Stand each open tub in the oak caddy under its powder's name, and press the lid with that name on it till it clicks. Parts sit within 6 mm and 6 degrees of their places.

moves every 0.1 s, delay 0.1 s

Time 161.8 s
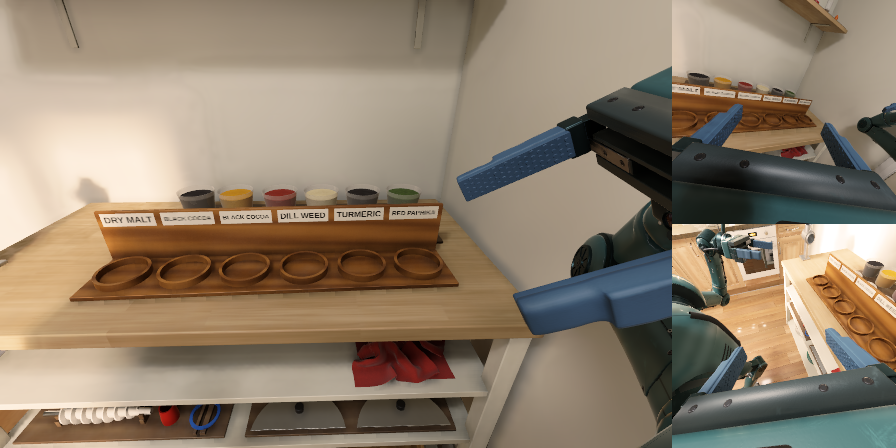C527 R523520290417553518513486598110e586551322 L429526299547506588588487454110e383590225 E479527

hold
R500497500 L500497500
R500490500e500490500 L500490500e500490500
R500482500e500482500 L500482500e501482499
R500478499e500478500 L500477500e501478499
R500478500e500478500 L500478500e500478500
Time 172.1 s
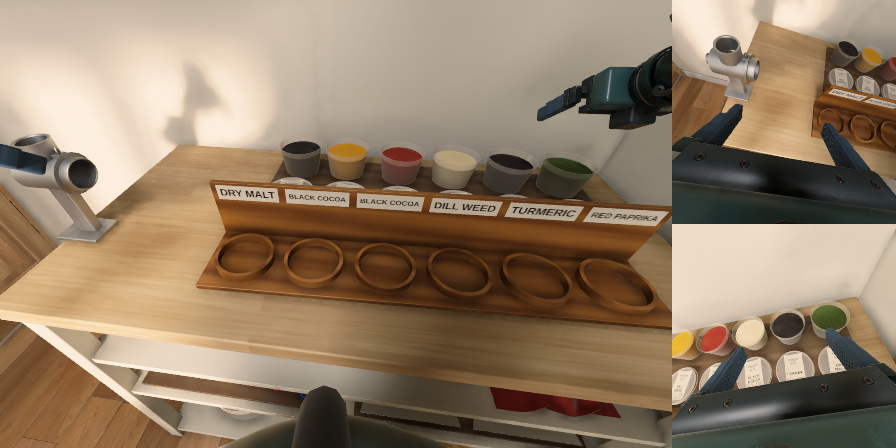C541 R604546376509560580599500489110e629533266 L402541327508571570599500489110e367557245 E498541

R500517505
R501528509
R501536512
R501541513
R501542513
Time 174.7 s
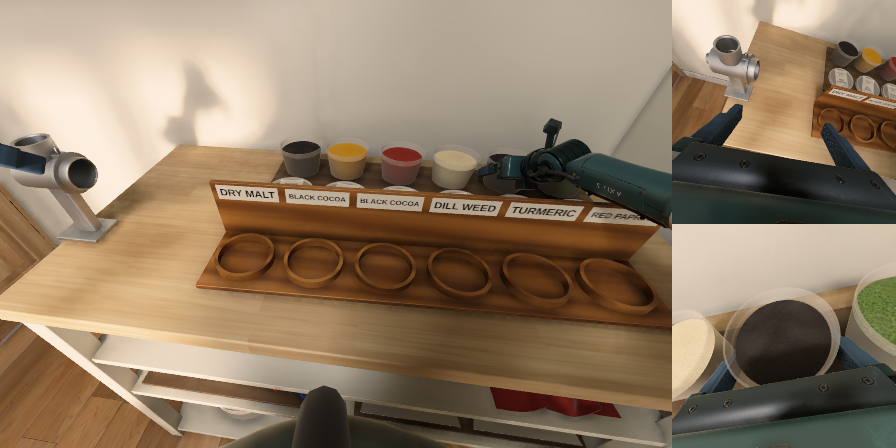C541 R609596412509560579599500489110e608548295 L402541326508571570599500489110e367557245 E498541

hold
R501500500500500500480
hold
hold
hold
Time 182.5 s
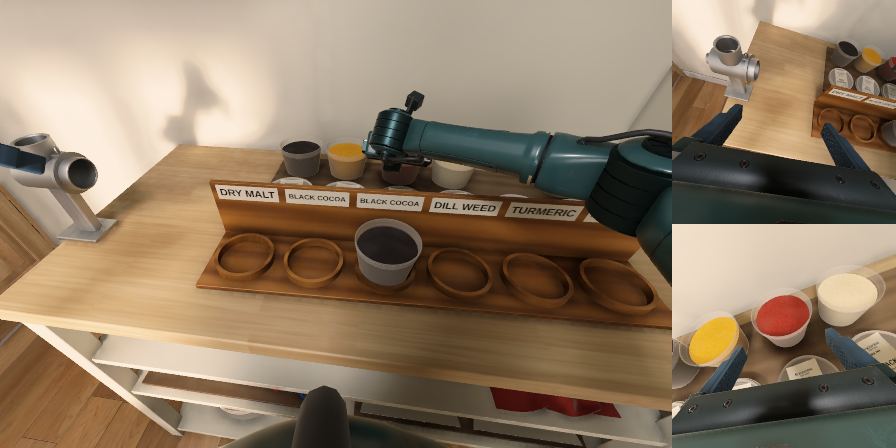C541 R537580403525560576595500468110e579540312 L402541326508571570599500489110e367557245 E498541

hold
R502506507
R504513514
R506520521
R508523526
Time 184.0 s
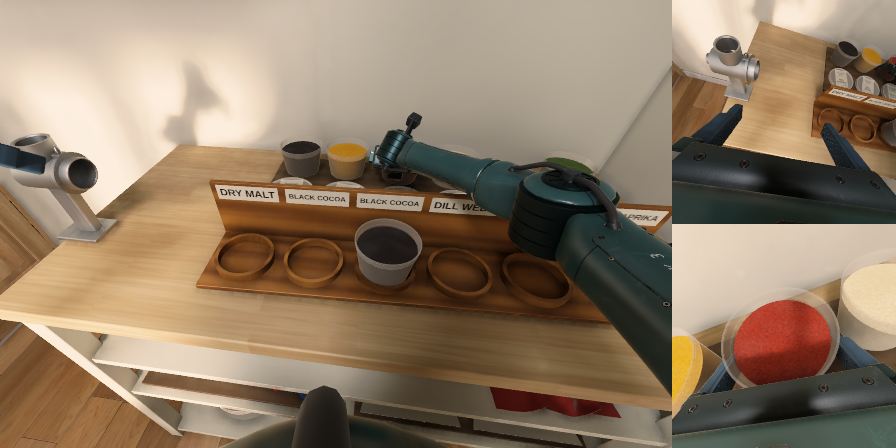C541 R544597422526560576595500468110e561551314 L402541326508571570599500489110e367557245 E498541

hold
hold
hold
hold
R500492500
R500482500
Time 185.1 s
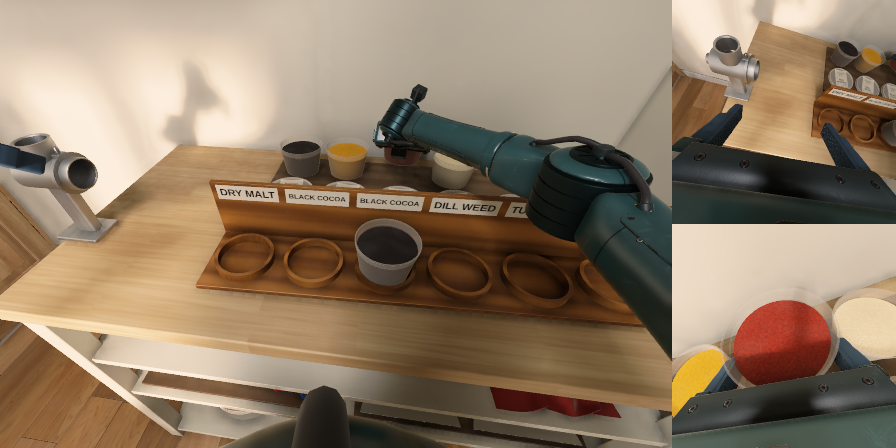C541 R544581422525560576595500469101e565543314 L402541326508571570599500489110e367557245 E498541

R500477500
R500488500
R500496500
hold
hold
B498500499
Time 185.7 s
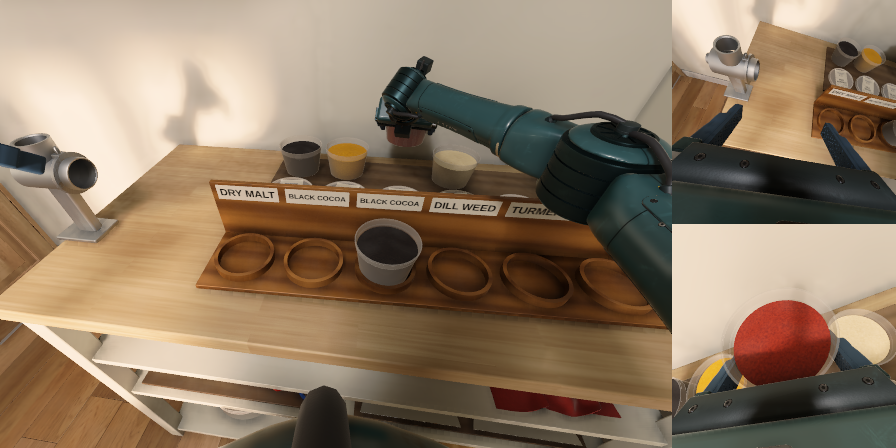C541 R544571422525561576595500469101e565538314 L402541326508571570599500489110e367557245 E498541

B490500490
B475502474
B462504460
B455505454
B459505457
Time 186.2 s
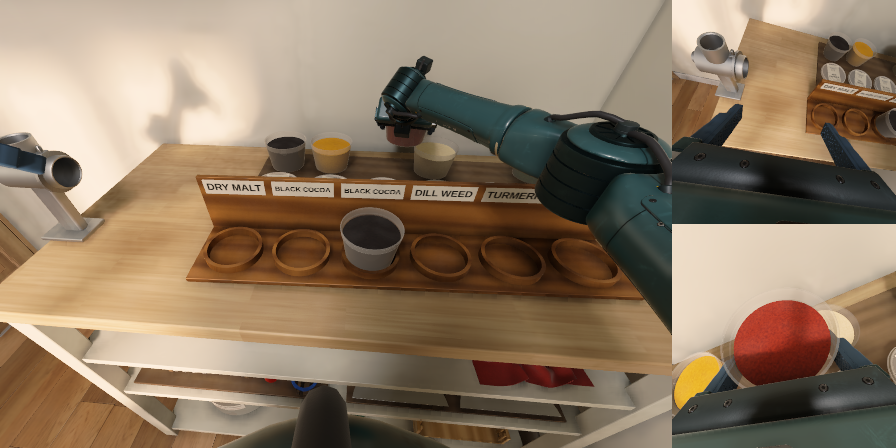C541 R544571422525561576595500469101e565538314 L402541326508571570599500489110e367557245 E498541

B471504470
B487502487
hold
hold
hold
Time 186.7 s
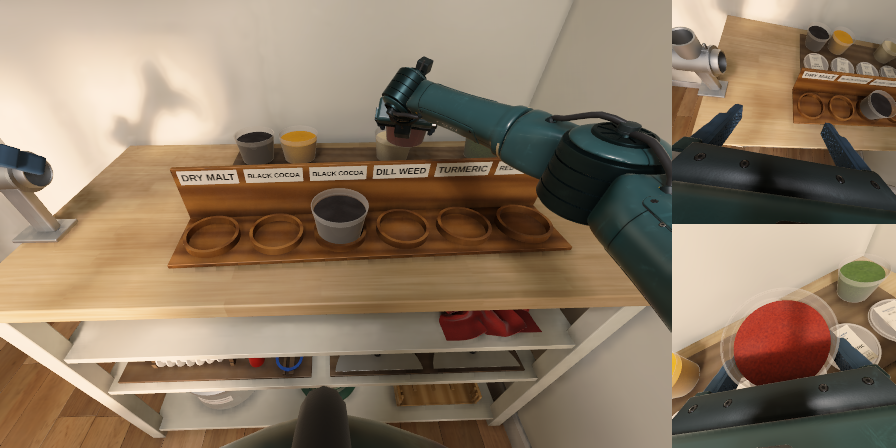C541 R544571422525560576595500469101e566538314 L402541326508571570599500489110e367557245 E498541

hold
hold
hold
R507495493500499500500
R514490486
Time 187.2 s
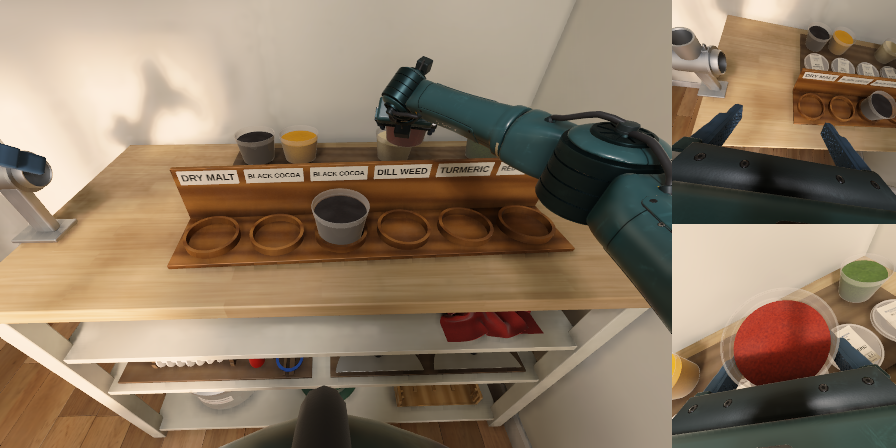C541 R544571422524561576595500469101e565538314 L402541326508571570599500489110e367557245 E498541

R524485478500498500500
R529483472500497500500
R534482468500497500500
R535484467500497500500
R535489466500497500500
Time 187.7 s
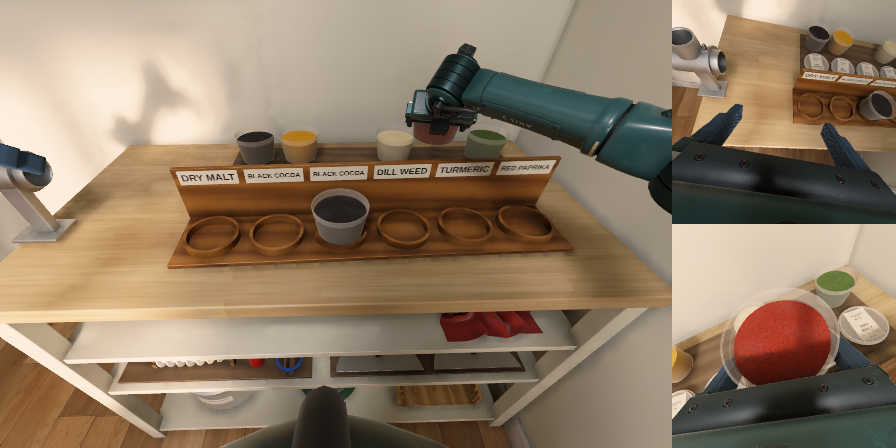C541 R558562408521560577597500474101e589534308 L402541326508571570599500489110e367557245 E498541

R536493465499496500500
R537496465499496500500
R537498465500497501500
R536499464500497501500
R536500464500496500500
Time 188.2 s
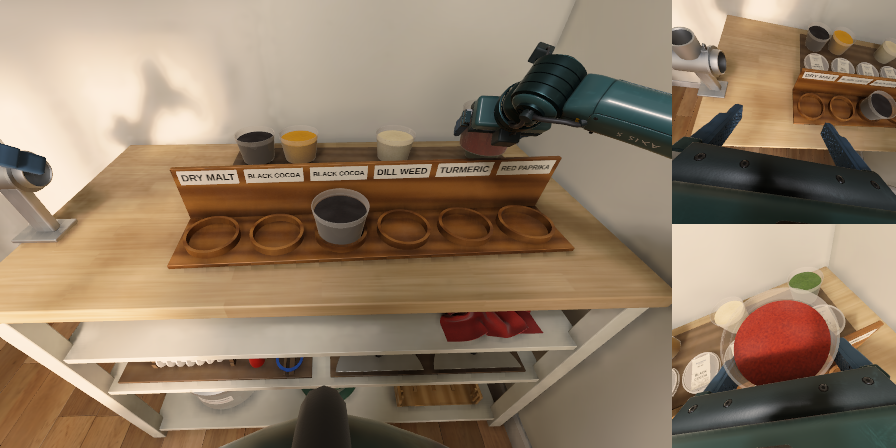C541 R578560389516560578598500480101e614534290 L402541326508571570599500488110e367557245 E498541

R537500465500496500500
R537502465499497500500
R534510467499497500500
R530520470500497500500
R523532478500497500500
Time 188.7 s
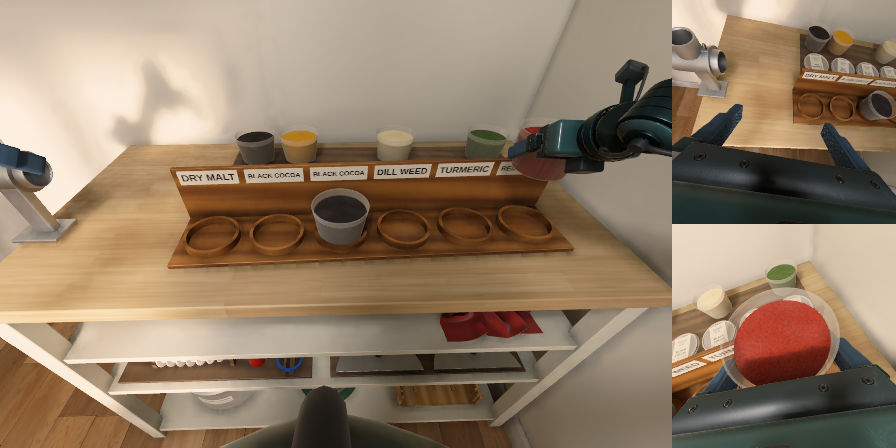C541 R597563370511561579599500487101e629537266 L402541326508571570599500489110e367557245 E498541

R515541488
R507540497
R502530502
R500517502
R500506500
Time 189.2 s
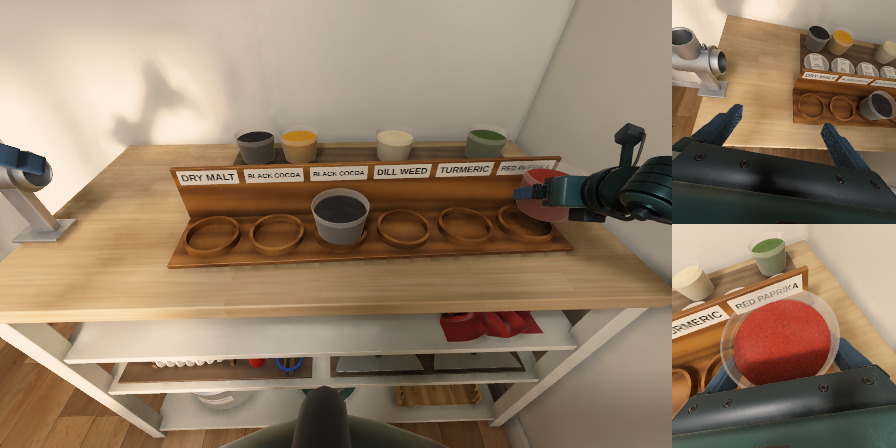C541 R602582366509561579599500489101e632541257 L402541326508571570599500489110e367557245 E498541

R499501500
hold
R500499500
hold
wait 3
R499506506e499499507
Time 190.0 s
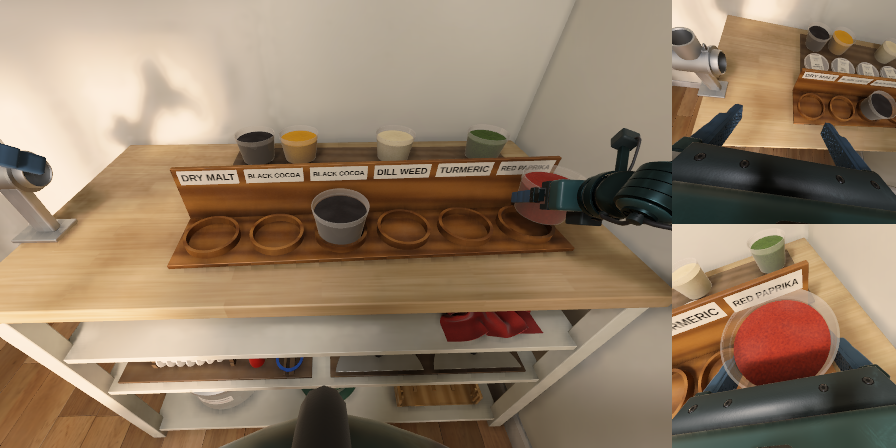C541 R602583366509561579599500489101e632541257 L402541326508571570599500489110e367557245 E498541

R499514512e496500514
R499522511e496502513
R499526506
R500523502
R500517500
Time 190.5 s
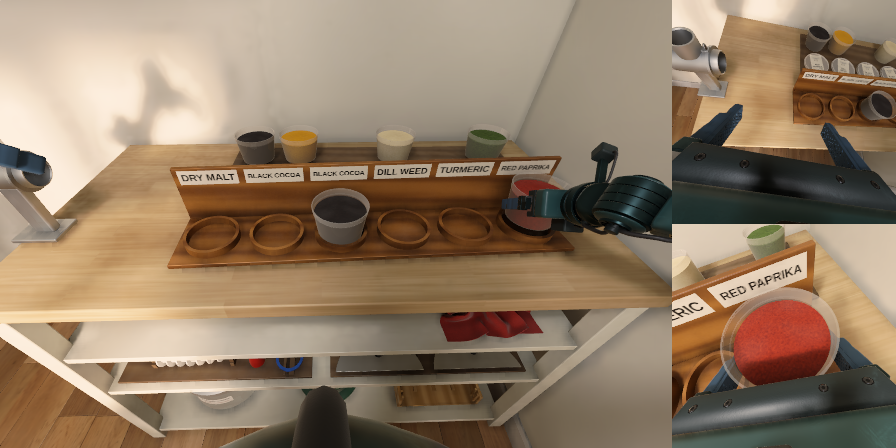C541 R602591371509561579599500489101e630542262 L402541326508571570599500489110e367557245 E498541

R500510500
R500504500500500500510
hold
R500501499
hold
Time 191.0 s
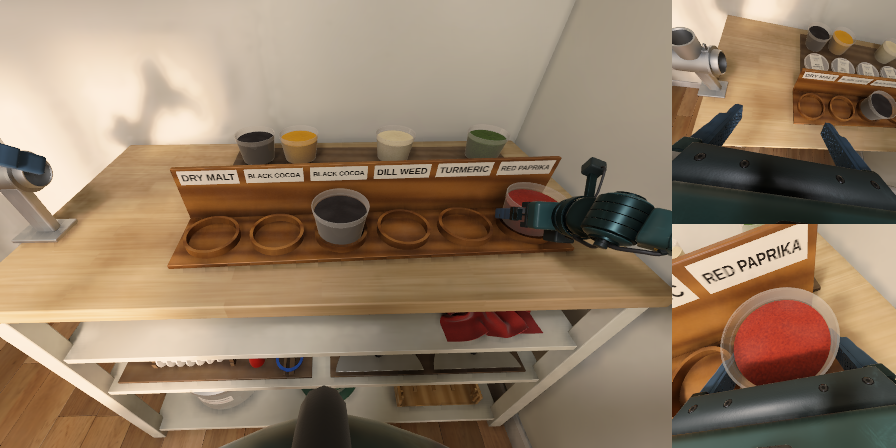C541 R602596371509560579599500489110e630543263 L402541326508571570599500489110e367557245 E498541

hold
hold
R499493492
R498485483
R498472477
R498462478
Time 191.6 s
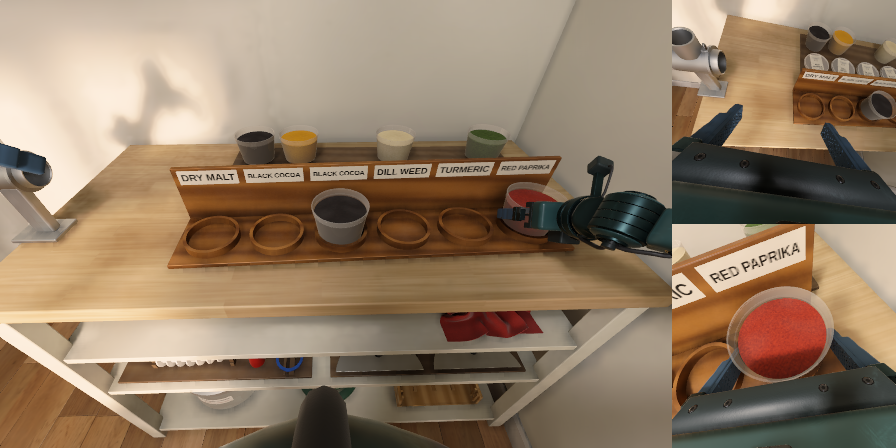C541 R602593367509561579599500489110e631543260 L402541326508571570599500489110e367557245 E498541

R499454487
R501451498
R509455508499501500500
R517463514499502500500
R520479517499502500500
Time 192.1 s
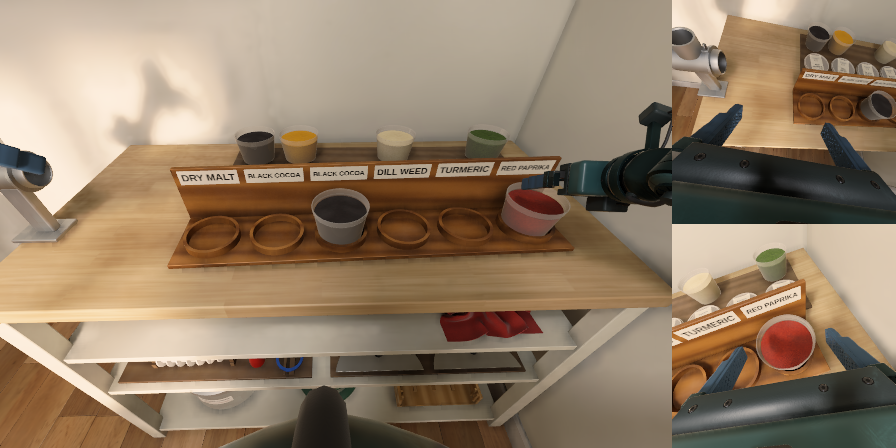C541 R603570362510561579599500488110e633539253 L402541326508571570599500489110e367557245 E498541

R520493516499502500500
R512499510
R504500503
hold
hold
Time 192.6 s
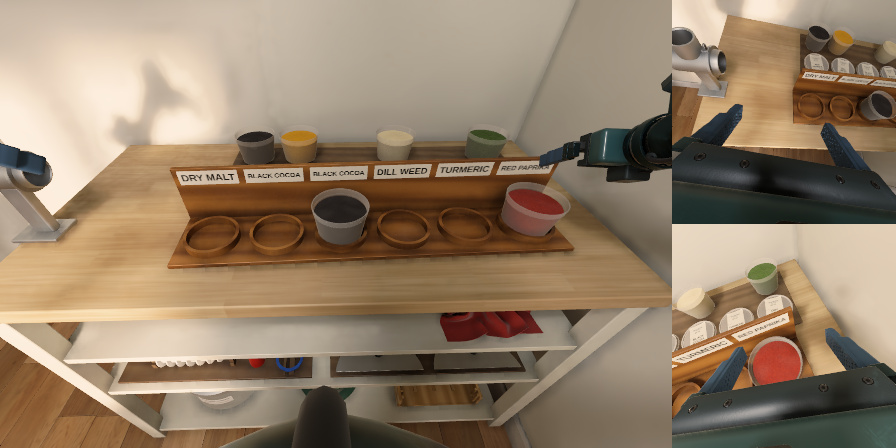C541 R610564368511562578599500486110e632538257 L402541326508571570599500489110e367557245 E498541

hold
hold
R500500501
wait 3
B504498504
B515493516
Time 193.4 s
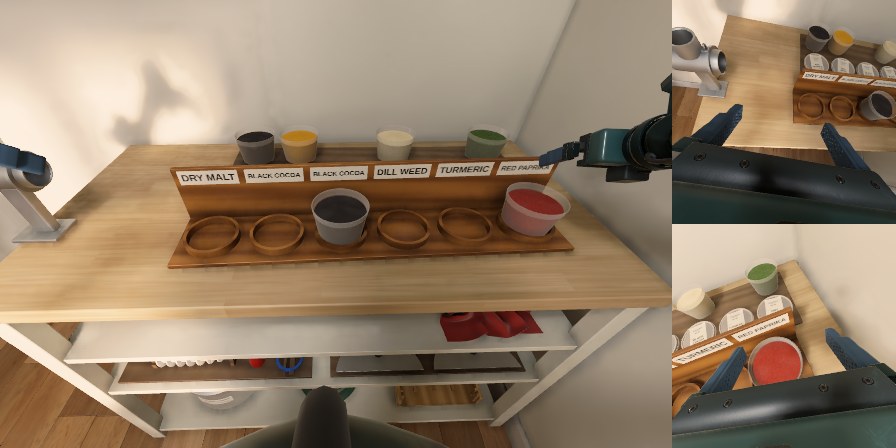C541 R610564369512562578599500486110e632538257 L402541326508571570599500489110e367557245 E498541

B530487532
B541482543
B543481545
B538483540
B527488529
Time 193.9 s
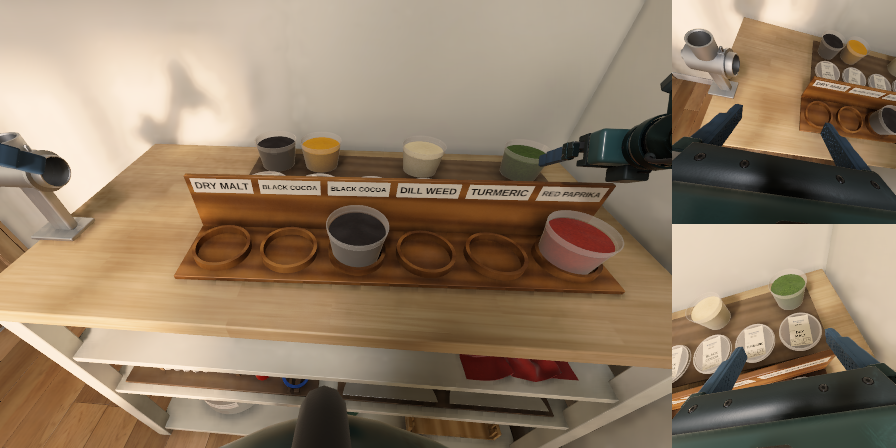C541 R610564368511562578599500486110e632538257 L402541326508571570599500489110e367557245 E498541

B511495513
hold
hold
hold
hold
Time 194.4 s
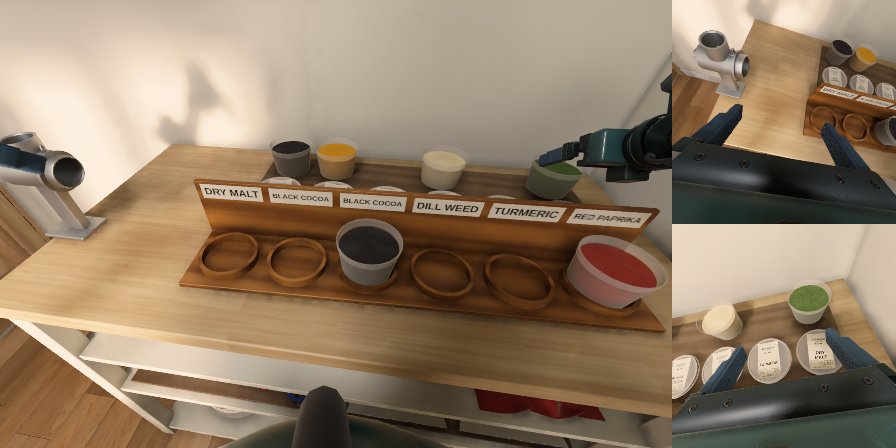C541 R610564369512562578599500486110e632538257 L402541326508570570599500489110e367557246 E498541

hold
hold
R507505505500501500500
R515510511499502500500
R523516516498503500500
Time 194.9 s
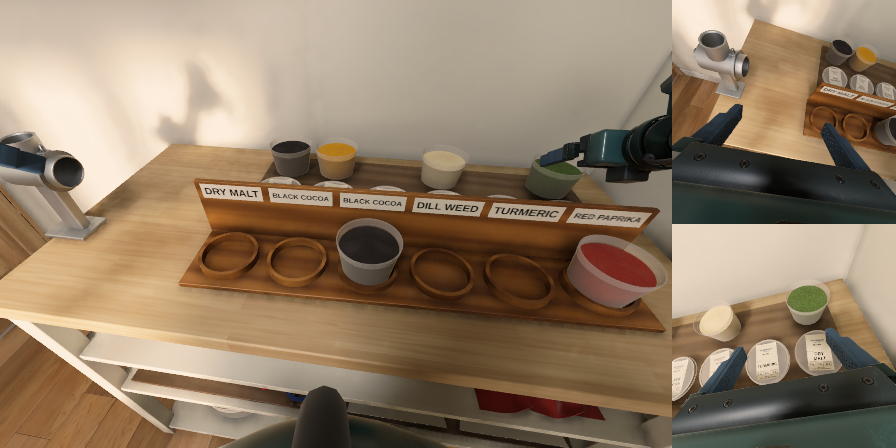C541 R612565370512562578599500485110e632538257 L402541326508571570599500489110e367557245 E498541

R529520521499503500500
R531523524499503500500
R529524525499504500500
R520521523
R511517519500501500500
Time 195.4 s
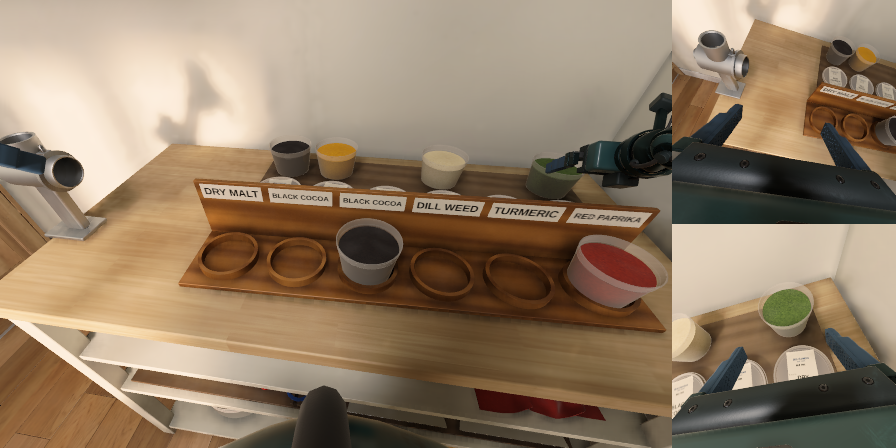C541 R627577382517564575598500479110e629540266 L402541326508571570599500489110e367557245 E498541

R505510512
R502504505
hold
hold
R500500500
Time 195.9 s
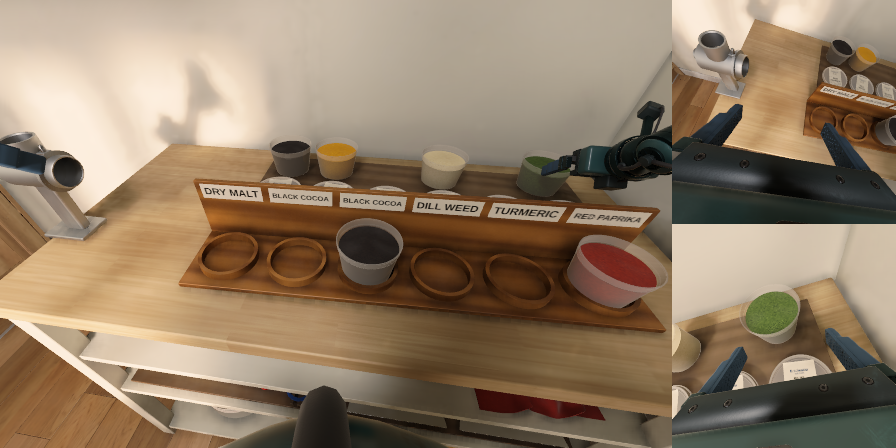C541 R629581387517564575598500478110e627542271 L402541326508571570599500489110e367557245 E498541

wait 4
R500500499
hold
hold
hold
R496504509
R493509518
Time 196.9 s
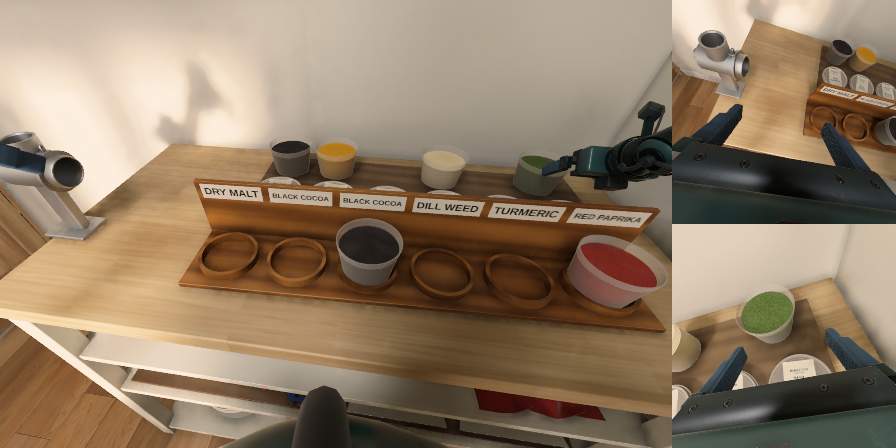C541 R629581386517564575598500478110e627542271 L402541326508571570599500489110e367557245 E498541

R490515528
R491518533
R495521533e475508535
R502522528e476508529
R505520523
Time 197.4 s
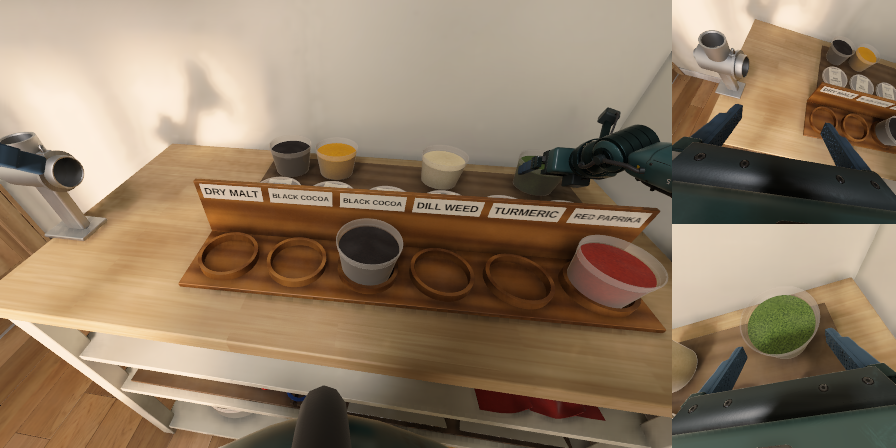C541 R626589401517564575598500478110e617546285 L402541326508571570599500489110e368557245 E498541

R505515519
R503508511
R501504504
R501501501
hold
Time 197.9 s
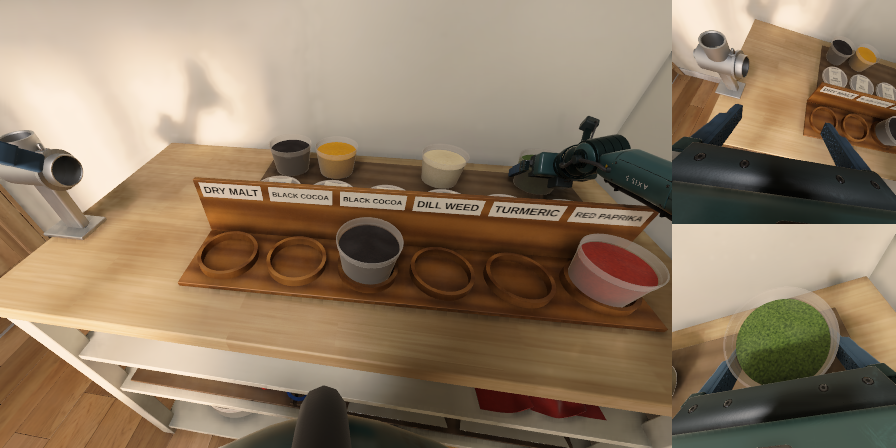C541 R627596409517564575598500478110e608549295 L402540326508571570599500489110e367556245 E498541

hold
R500500500500500500480
hold
hold
hold
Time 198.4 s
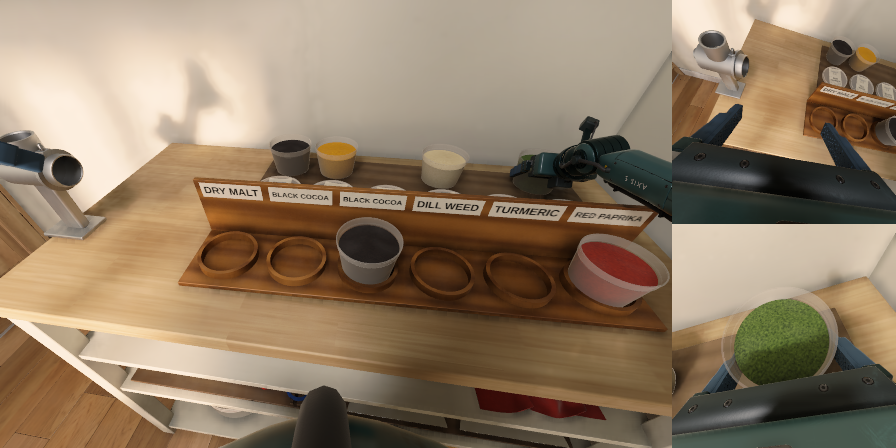C541 R628596409517564575598500478103e608549295 L402540326508571570599500489110e367556245 E498541

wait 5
R500491501
R500482501
R500469500
R500462500
R500458500
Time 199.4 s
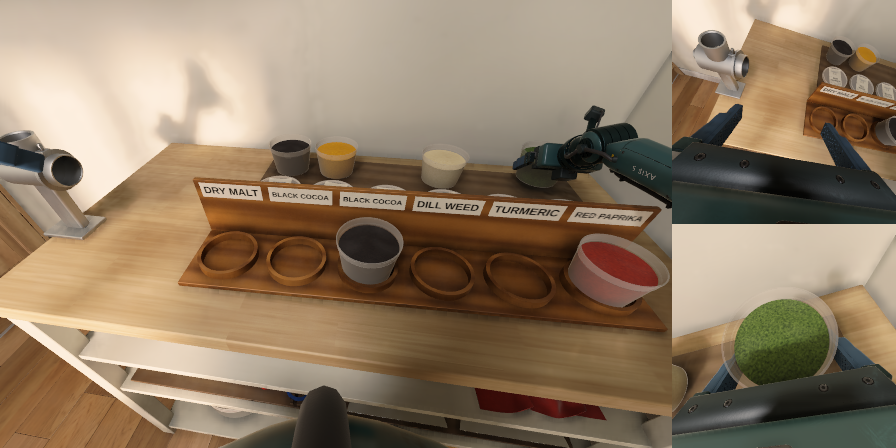C541 R627588409517564575598500478103e609546294 L402540326508571570599500489110e367556245 E498541

R500460500
R500468500
R500478500
R500488501
hold
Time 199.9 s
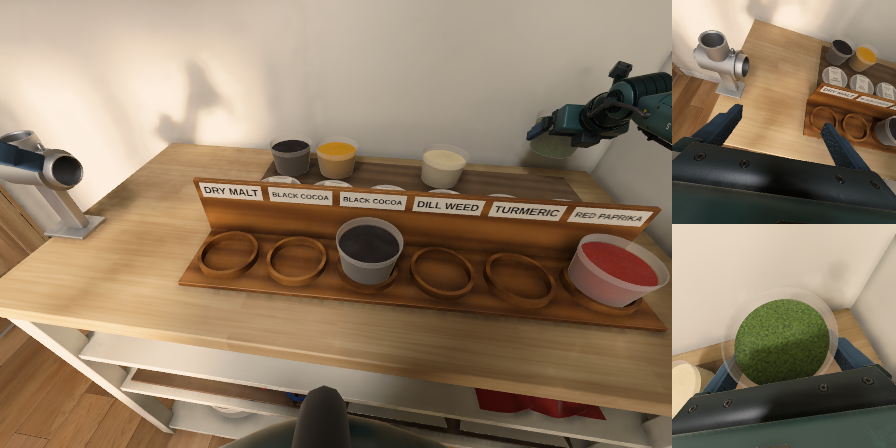C541 R628570409517564575598500478103e610538294 L402540326508571570599500489110e367556245 E498541

hold
hold
B499502499
B497506496
B494512491
B491519487
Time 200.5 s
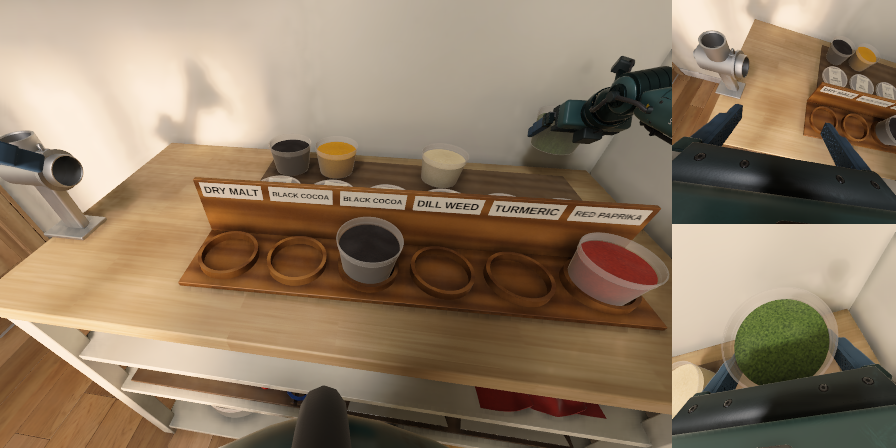C541 R627569409517564575598500478103e609538294 L402540326508571570599500489110e367556245 E498541

B488525484
B486529481
B485532478
B484534477
B484535477
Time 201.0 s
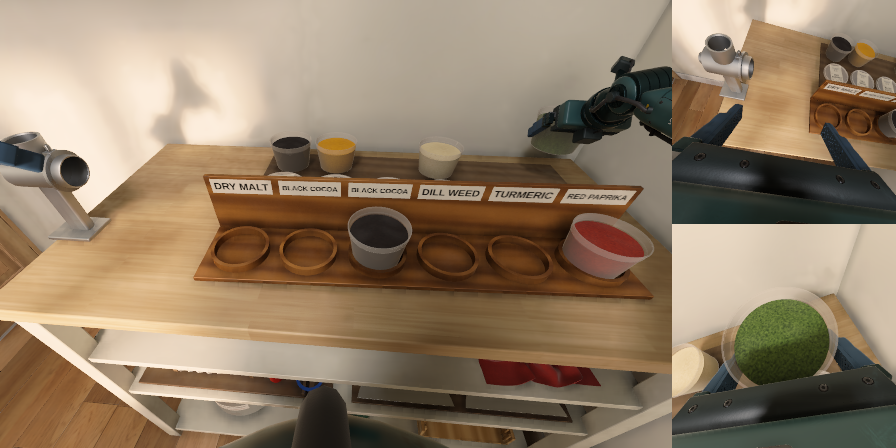C541 R627569409517564575598500478103e610538294 L402540326508571570599500489110e367556245 E498541

B484534478
B485531479
B487528480
B489524483
B491519487
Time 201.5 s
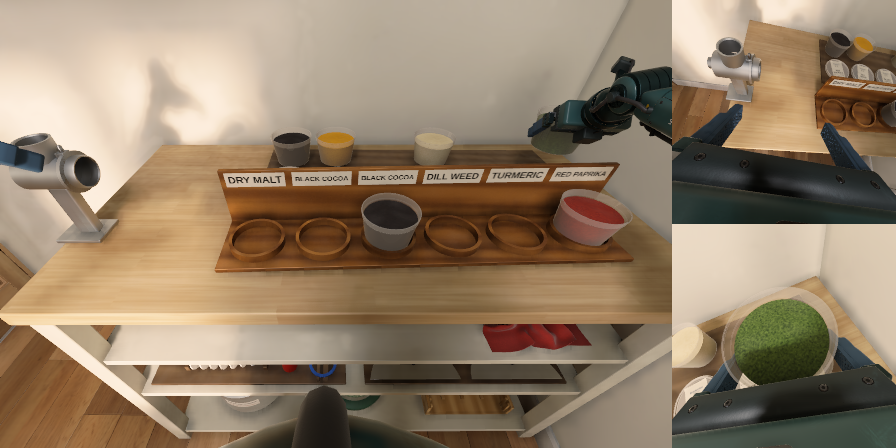C541 R628569409517564575598500478103e610538294 L402540326508571570599500489110e367556245 E498541

B494513492
B497506496
hold
hold
hold
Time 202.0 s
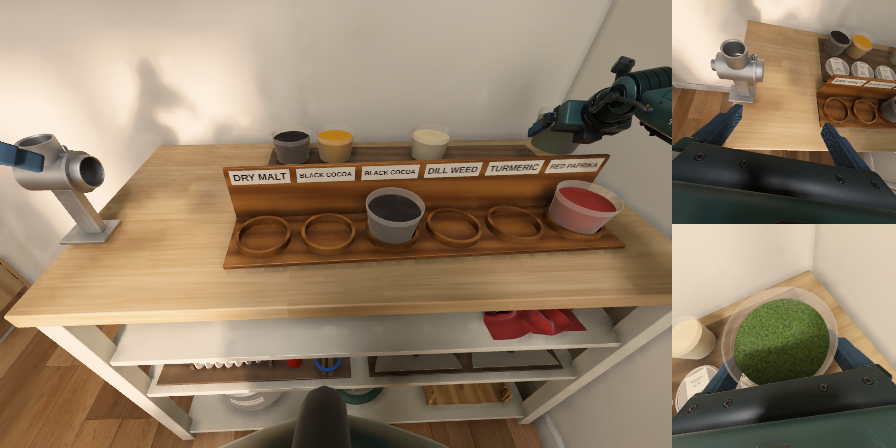C541 R628569409517564575598500478103e610538294 L402540326508571570599500489110e367556245 E498541

hold
hold
hold
R497491497
R491481493500499500500
R482476486500498500500
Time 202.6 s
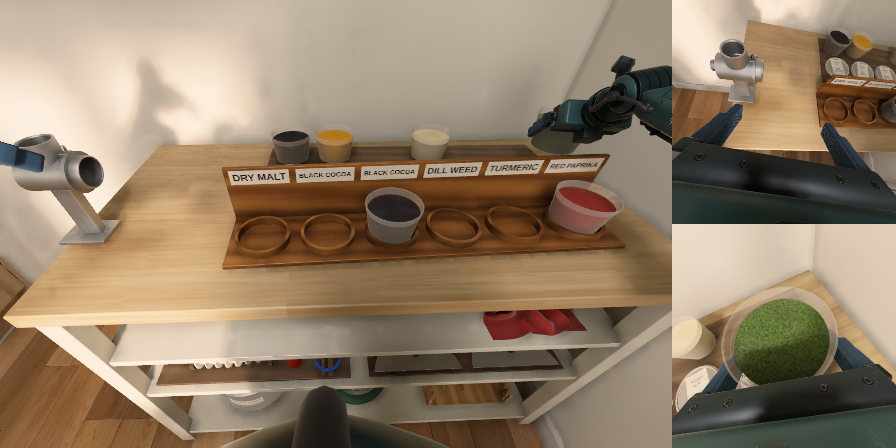C541 R627568409517564575598500478103e610538293 L402540326508571570599500489110e367556245 E498541

R473477479500497500500
R466485474500497500500
R461494471500496500500
R460500470499496501500
R459501470499496501500
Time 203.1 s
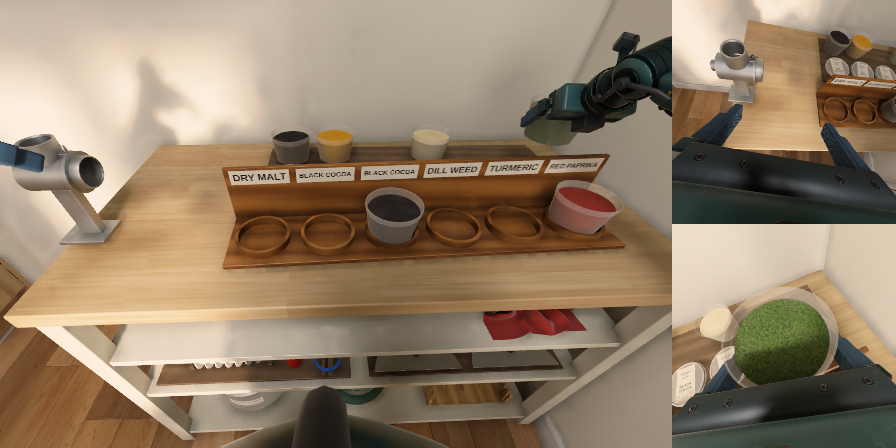C541 R611559397513564576599499484103e619534283 L402540326508571570599500489110e367556245 E498541

R459500470500496500500
R459500470500495500500
R459500469500495501500
R460501469499496500500e504498493
R460501470499496500500e502496496
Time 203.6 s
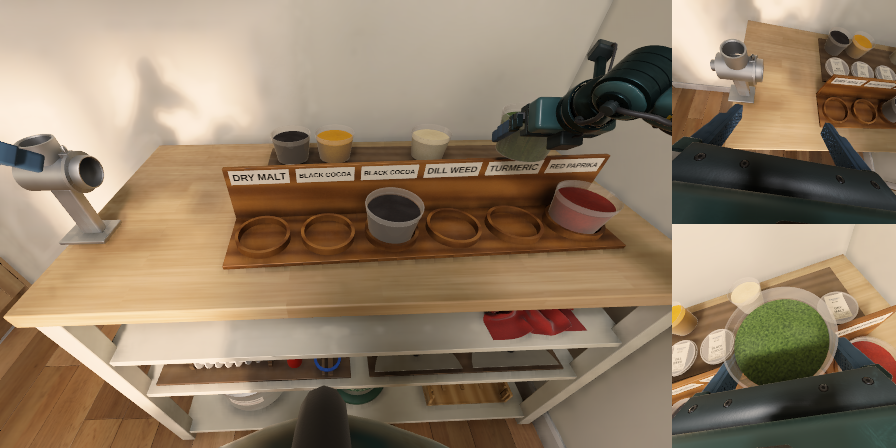C541 R589559381507564577600500492103e624535276 L402540326508571570599500489110e367556245 E498541

R460503471500496500500e501497498
R461512472500496501500
R465522475499496501500
R474533482499497500500
R482540489500498500500
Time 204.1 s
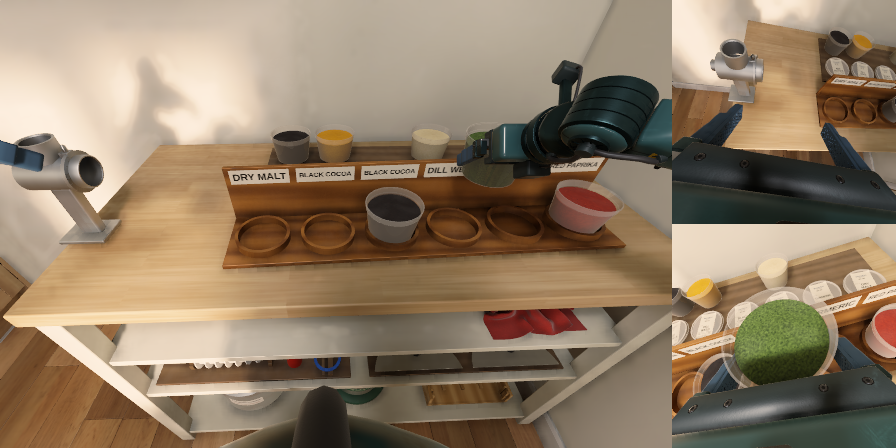C541 R568563366501564577600500499103e624535275 L402540326508571570599500489110e367555245 E498541

R490538496
R496530501
R499518503
R500507502
hold
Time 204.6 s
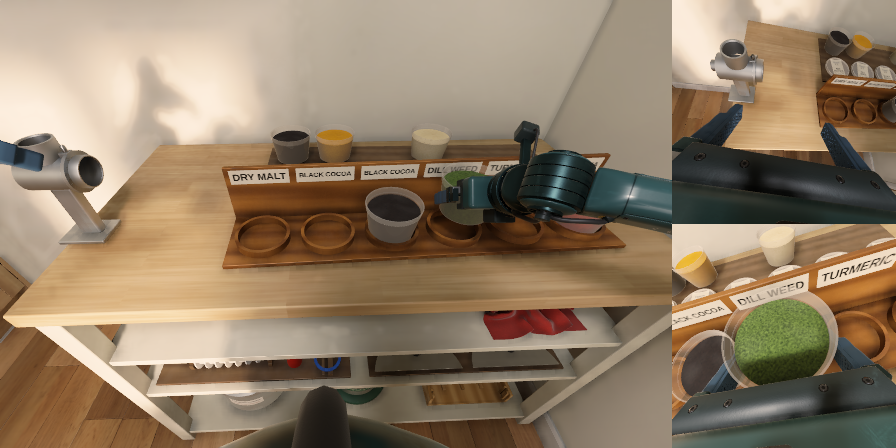C541 R563581364500564577600500500103e623541277 L402540326508571570599500489110e367555245 E498541

hold
hold
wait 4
R500508505
R499517509
R498524508e495506507
